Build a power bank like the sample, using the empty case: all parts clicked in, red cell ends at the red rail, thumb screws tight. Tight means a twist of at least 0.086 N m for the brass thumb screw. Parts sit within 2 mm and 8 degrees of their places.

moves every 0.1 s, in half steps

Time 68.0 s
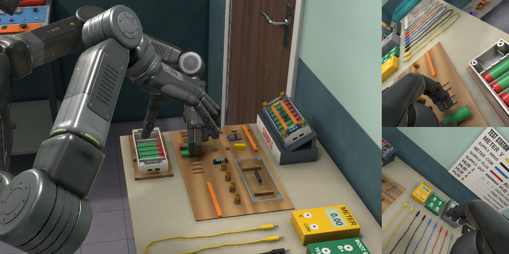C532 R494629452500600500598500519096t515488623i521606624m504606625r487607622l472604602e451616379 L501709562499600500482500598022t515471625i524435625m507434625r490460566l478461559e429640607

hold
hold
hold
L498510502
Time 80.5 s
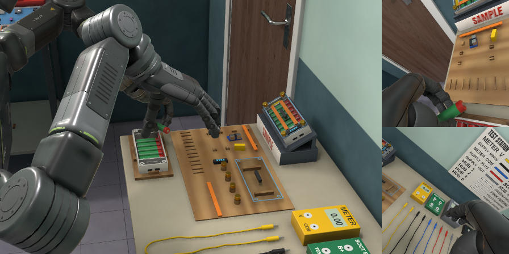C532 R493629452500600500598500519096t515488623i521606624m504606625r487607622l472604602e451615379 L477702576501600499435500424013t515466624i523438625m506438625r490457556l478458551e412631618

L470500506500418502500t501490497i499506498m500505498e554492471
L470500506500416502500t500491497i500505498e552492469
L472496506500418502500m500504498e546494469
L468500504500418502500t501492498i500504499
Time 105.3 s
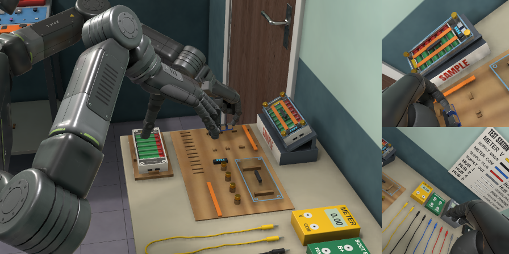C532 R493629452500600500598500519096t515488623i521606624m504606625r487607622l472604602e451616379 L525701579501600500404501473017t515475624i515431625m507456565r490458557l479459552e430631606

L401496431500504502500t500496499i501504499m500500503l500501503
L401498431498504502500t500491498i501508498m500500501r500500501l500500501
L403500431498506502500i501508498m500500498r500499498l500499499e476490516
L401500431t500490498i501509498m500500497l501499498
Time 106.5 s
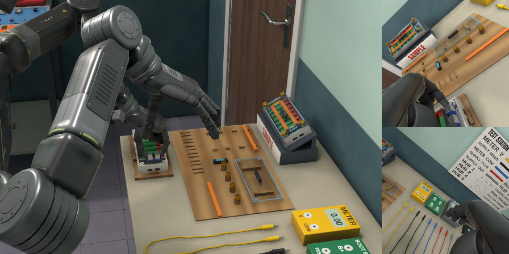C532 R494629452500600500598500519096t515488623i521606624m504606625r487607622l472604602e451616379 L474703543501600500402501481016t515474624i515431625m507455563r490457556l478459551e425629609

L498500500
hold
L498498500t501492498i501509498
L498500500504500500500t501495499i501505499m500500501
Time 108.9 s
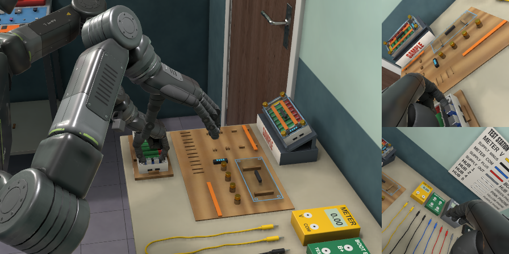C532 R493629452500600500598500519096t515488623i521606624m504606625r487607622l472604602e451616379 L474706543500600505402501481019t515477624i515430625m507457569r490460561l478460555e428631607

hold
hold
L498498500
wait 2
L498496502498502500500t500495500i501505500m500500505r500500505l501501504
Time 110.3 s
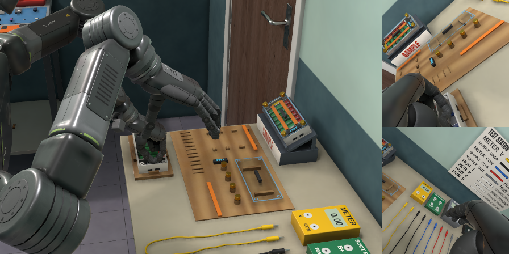C532 R494629452500600500598500519096t515488623i521606624m504606625r487607622l472604602e451616379 L474709543500600501402500482000t513455619i518448621m507457570r490460562l479460556e426633609

L498504500t502510505i498492504e502498500
Li498494504
hold
L498500502t501499500i499500500
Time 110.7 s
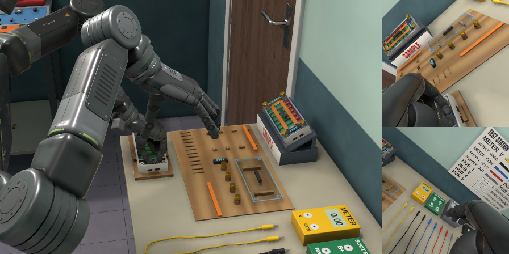C532 R493629452500600500598500519096t515488623i521606624m504606625r487607622l472604602e451616379 L474708543501600500402501482000t515461623i516445624m506457574r490460566l479461559e426632609

L496492502t502483494i502515494m500500497r500500497l500500498
L498482502t504472487i505525487l501500497
L498472500t503478490i504519490m501500497r500500497
L498478500t500508502i499495502m500500502r500500502l500500502
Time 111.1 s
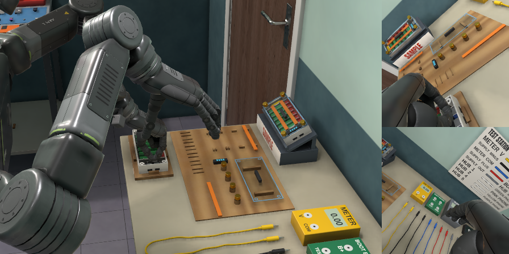C532 R494629452500600500598500519096t515488623i521606624m504606625r487607622l472604602e451616379 L474705543500600500402500482000t515456622i517447623m506456571r491460563l479461557e426631609

hold
Lt500507502l500500502
Lm500500501l500500501
hold
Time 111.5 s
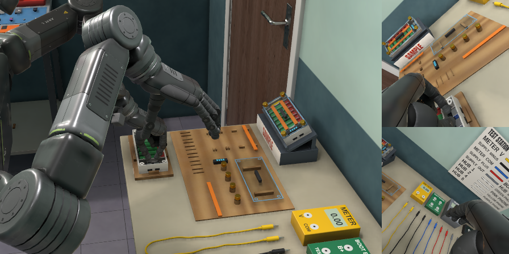C532 R494629452500600500598500519096t515488623i521606624m504606625r487607622l472604602e451616379 L474705543500600501402500482000t515464624i516443625m506457574r490460566l479461559e425630609

L506494502t500506500i499493500
L520486506t500511500i499488500
L546482511t500516500i499484500
L576486517t500516500i500484500e512488488
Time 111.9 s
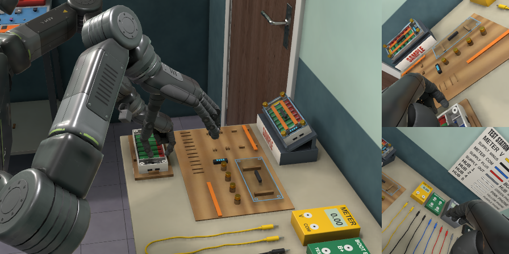C532 R493629452500600500598500519096t515488623i521606624m504606625r487607622l472604602e451616379 L480703544500600501402500482020t515477624i515429625m506456574r490460566l478461560e425629609

L596494523i500490500e520492482
L604496525e522496482
L604498525e528502476
L604496525e532506472
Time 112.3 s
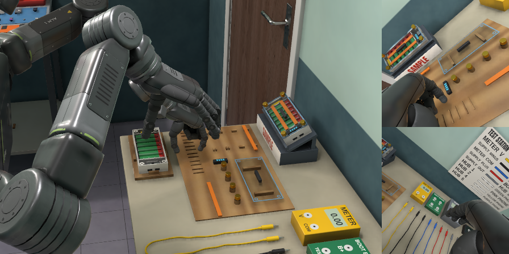C532 R494629452500600500598500519096t515488623i521606624m504606625r487607622l472604602e451616379 L501703549499600501402499482031t515485624i515422625m506457574r490460566l478461560e430628605

L602504525500498498500e534512470
L600510525e539514465
L580522521
L548534513
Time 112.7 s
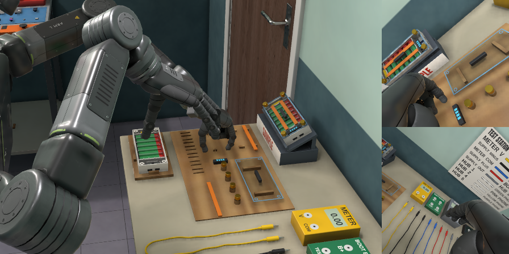C532 R494629452500600500598500519096t515488623i521606624m504606625r487607622l472604602e451616379 L517705553499600500402499481032t515485624i515422625m506457574r490460566l478461560e437631599

L518532504
L502520502
hold
hold
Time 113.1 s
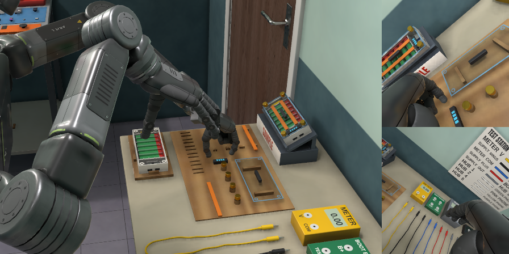C532 R493629452500600500598500519096t515488623i521606624m504606625r487607622l472604602e451616379 L520709553500600500402500481032t515486624i515422625m506457574r490460566l478461560e439634597

hold
L500508502
L500518502498500500500
L498524502
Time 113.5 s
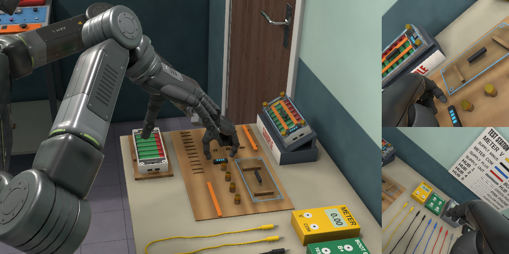C532 R494629452500600500598500519096t515488623i521606624m504606625r487607622l472604602e451616379 L520712553500600500402500481032t515486624i515422625m506457574r490460566l478461560e439635597

L498520502
L498514502
L498508500
hold
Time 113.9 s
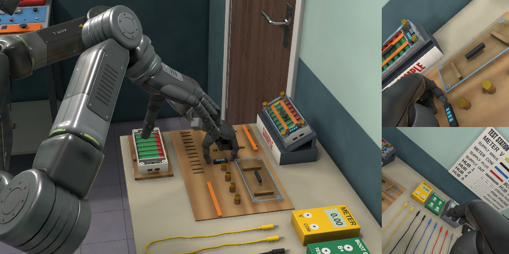C532 R494629452500600500598500519096t515488623i521606624m504606625r487607622l472604602e451616379 L520715554500600500402500481032t515486624i515422625m506457574r490460566l478461560e439637597

hold
Lt500497500i500503500
Lt500494500i500505500
hold
Lt500499500i500501500
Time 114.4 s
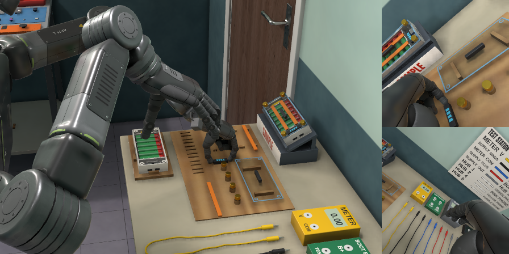C532 R494629452500600500598500519096t515488623i521606624m504606625r487607622l472604602e451616379 L520715554500600500402500481025t515480624i515425625m506457574r490460566l478461560e439637597

Lt501489498i501511498m500500499r500500499l500500499
Lt502476494i503524494m500500497r500500497l501500497
Lt503469490i504531490m500500497
Lt502473492i503527491m500500497r500500497l501499497
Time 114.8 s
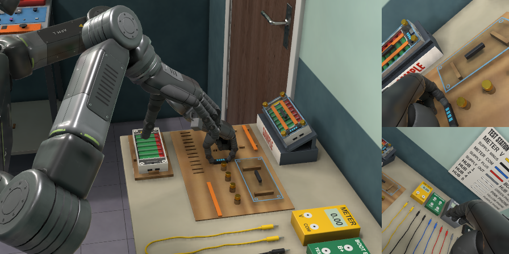C532 R494629452500600500598500519096t515488623i521606624m504606625r487607622l472604602e451616379 L520715554500600500402500481020t515477624i516429625m506457572r491460563l479461557e439637597

Lt502476493i503524493m500500497r500500497
Lt501482496i502518496m500500497l500500498
Lt501487498i502513498m500500497r499500497l500500498
L500496502t500491498i501509498m500500497l500500498
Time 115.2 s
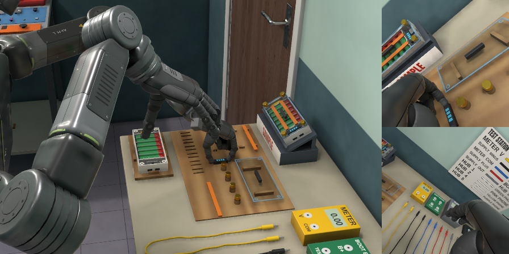C532 R493629452500600500598500519096t515488623i521606624m504606625r487607622l472604602e451616379 L520715554500600500402500481021t515478624i515428625m506457567r490460560l479460554e439637597

L498490502t500493499i501507499m500500497r500499497l500499498
L496470500t500495499i501505499r500499498e498480500
L488450498t500497500i501504500m500499499r500498499e492470506
L460440493t500498500i500502500m500499501r500499501l500500501e478464520
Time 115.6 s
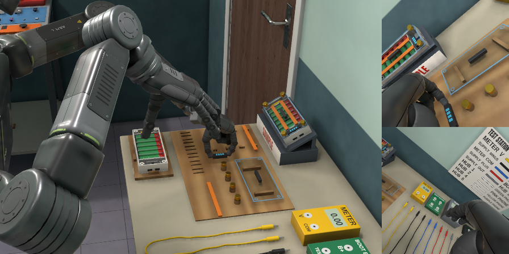C532 R494629452500600500598500519096t515488623i521606624m504606625r487607622l472604602e451616379 L519709553500600500402500481023t515479624i515428625m506456565r490458558l479459552e438634598

L426444489m500500503r500500503l500500502e464462531
L400460485t500498500i500501500m500501504r500501503l500501503
L388480482t500499500m500501504r500501503
L384496480m500500503l501501502
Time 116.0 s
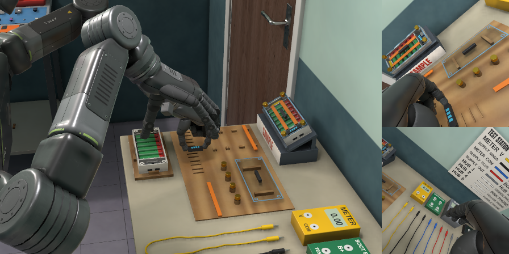C532 R493629452500600500598500519096t515488623i521606624m504606625r487607622l472604602e451616379 L500702550501600500402501481023t515480625i515427626m506457570r490459561l478460556e430629605

L386498480500502502500r500500502l501500502e462498531
L384500480m500500502r500500502e464496527
L386504482i500501500e468500524
L412512485l500500501e482508514
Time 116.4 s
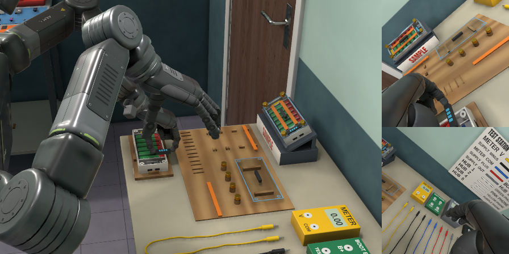C532 R493629452500600500598500519096t515488623i521606624m504606625r487607622l472604602e451616379 L478703547500600500402500482023t515480625i515427626m506457572r490459564l479460557e423628611

L442522491r500500501
L472518496t500499500m500500501
hold
hold
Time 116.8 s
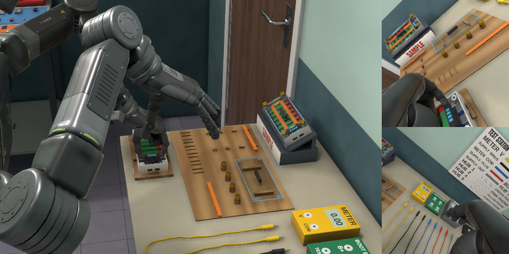C532 R494629452500600500598500519096t515488623i521606624m504606625r487607622l472604602e451616379 L473706546500600500402500482023t515480625i515427626m506457572r490459564l479461558e422631612

hold
L500504498498500500500
L500510498496498498500
L498514498
L498514500
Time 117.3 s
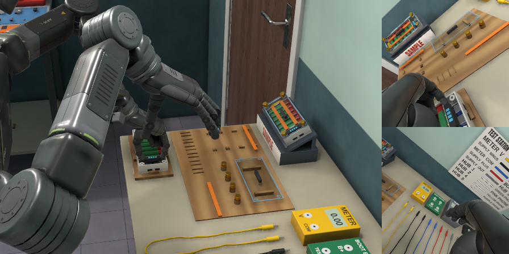C532 R494629452500600500598500519096t515488623i521606624m504606625r487607622l472604602e451616379 L474707546500600498402500481023t515480625i515427626m506457572r490459564l479461558e422632612

L498512500
L498508500
L498506500
L498504500
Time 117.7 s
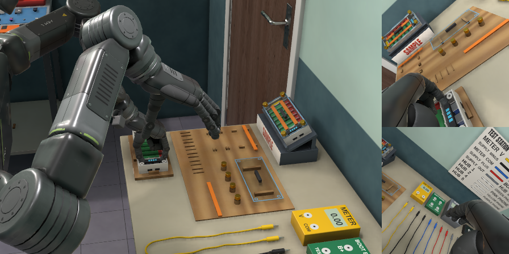C532 R494629452500600500598500519096t515488623i521606624m504606625r487607622l472604602e451616379 L474709546500600498402500481023t515480625i515427626m506457572r490459564l479461558e422633612

hold
hold
L498498500
L498496500t501500500
L498492500t500501500i500499500
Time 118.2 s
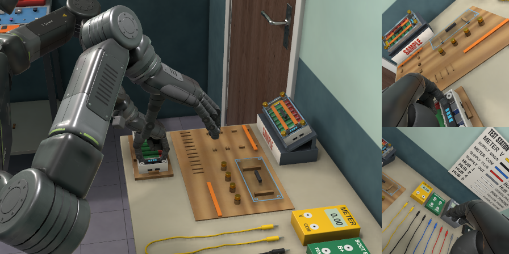C532 R494629452500600500598500519096t515488623i521606624m504606625r487607622l472604602e451616379 L474709546500600498402500481023t515480625i515427626m506457572r490459564l479461558e423634612

L498486500t500502500i500498500
L494480500502500508500t500502500i500498500
L490478498502502516500i500498500
L482482496500502524500i500499500e504466492
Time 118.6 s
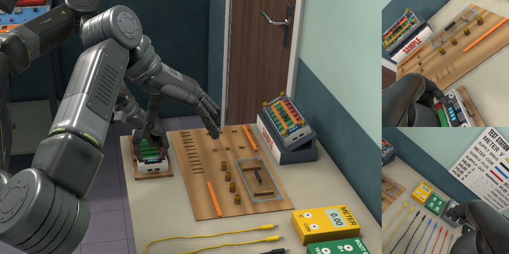C532 R494629452500600500598500519096t515488623i521606624m504606625r487607622l472604602e451616379 L472706545494600499402493482026t515482625i515424626m506457573r490459564l479461558e422631611

L474486494496500526500m500500501r500500501l500500501e502472492
L474492494496500522500t500499500i500501500e500482496
L478498496498500516500m500500501e500496500
L486504498r500500501l500500501
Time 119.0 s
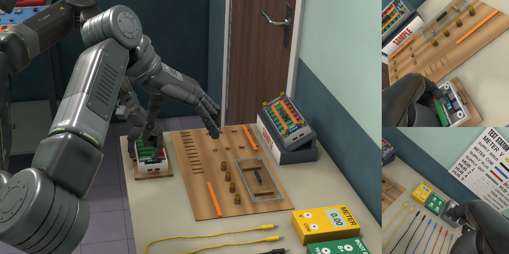C532 R494629452500600500598500519096t515488623i521606624m504606625r487607622l472604602e451615379 L468705544481598497403481482026t515481625i515425626m506457573r490459565l479461559e423627611

L492508500
L498506500
L498508500
hold
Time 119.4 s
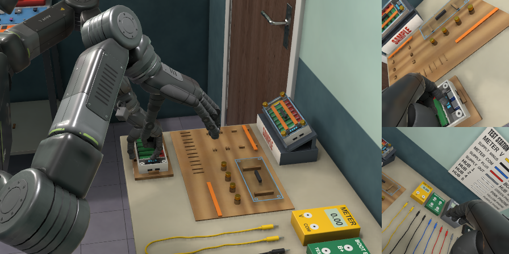C532 R493629452500600500598500519096t515488623i521606624m504606625r487607622l472604602e451616379 L468706544481598497404480482024t515481625i515426625m506457574r490459566l478461560e423628610

L496506500i500499500
L494500500
L494492500i500498500
L496482500
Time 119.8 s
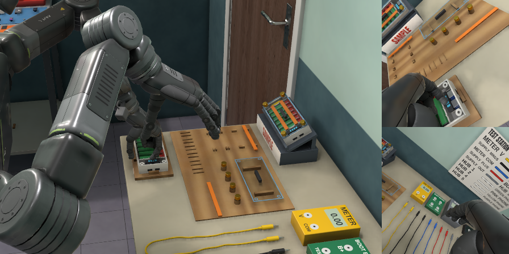C532 R494629452500600500598500519096t515488623i521606624m504606625r487607622l472604602e451616379 L467705544480598497404480482025t515481625i515425625m506457574r490459566l478461560e423628611

L498474500
L498480500i500501500
hold
hold
hold
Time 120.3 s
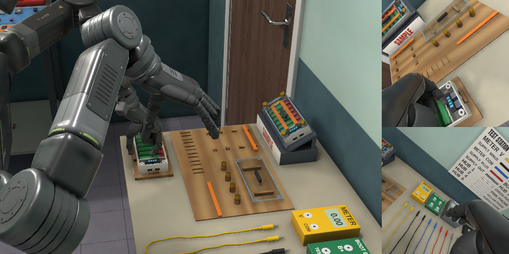C532 R493629452500600500598500519096t515488623i521606624m504606625r487607622l472604602e451616379 L467703544480598497404479482025t515481625i515425625m506457574r490459566l478461560e422626611

L520498512500500498500t500496500i500503500
L544498525500500496500t500494500i500508500
L571498539500500494500t500494500i500505500e498502502
L585500547500500494500t500495500i500505500e504498496
